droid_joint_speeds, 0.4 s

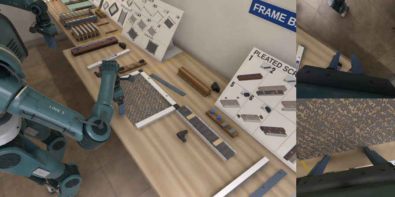R joints 44 34 -62 103 -126 96 57, 417 -142 863, 0 0 -100, 0 -100 0, 110. L joints 65 92 -81 133 -100 79 -113, 288 360 960, -1 1 -100, -43 90 1, 33. Torso joints 461. Base. Camera 173 -797 1577, 39 60 -70, 84 -54 1

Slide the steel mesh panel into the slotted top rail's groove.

[0.02, -0.02, 0.00, -0.04, 0.00, -0.01, -0.02, 0.00, 0.00, 0.00, 0.00, 0.00, 0.00, 0.00, 0.00, 0.70, 0.000, 0.000, 0.000, 0.000]
